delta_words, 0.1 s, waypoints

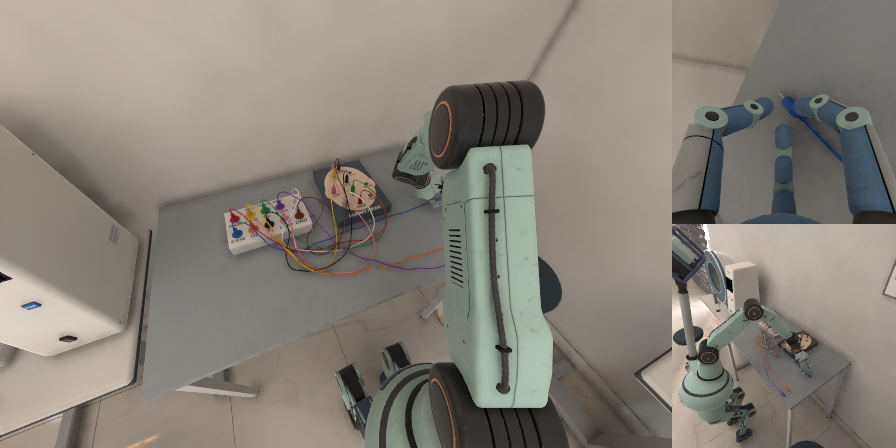R 362 592 593, 65 71 28, -65 70 -29, 24, tips 0 -20 147, 17 9 147, -18 10 146. Base. Head -22 52. Camera 629, 0 79 62, 100 0 0

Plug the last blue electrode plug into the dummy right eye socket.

R right 7 down 16 away 3 tipaway 0 open 1t500500501i501501500m500500500 B500499500 E502499
